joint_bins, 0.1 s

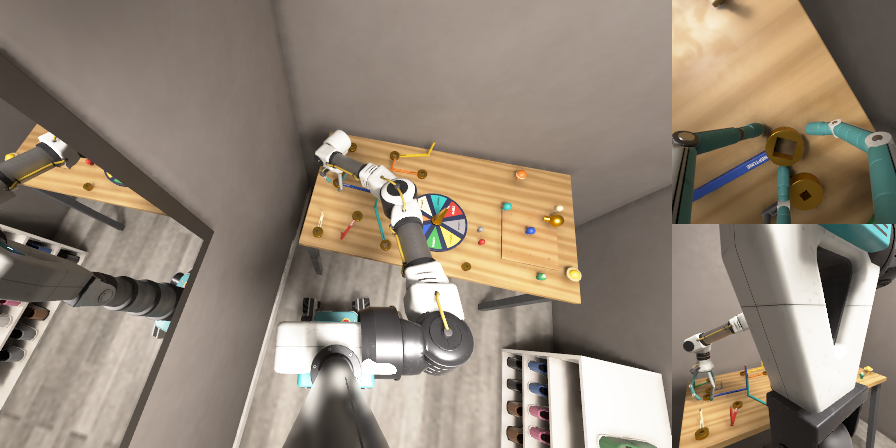R joints 75 1 -106 46 90 -67 34, 688 -2 772, 0 0 -100, 97 23 0, 57, tips 0 -34 200, 31 18 199, -31 17 199. Torso joints 428. Base. Camera 41 -3 1927, 36 1 -93, 1 -100 0

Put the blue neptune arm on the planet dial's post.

128 128 128 127 128 128 128 71 128 129 128 127 128 128 129 127 128 128 128 128 128
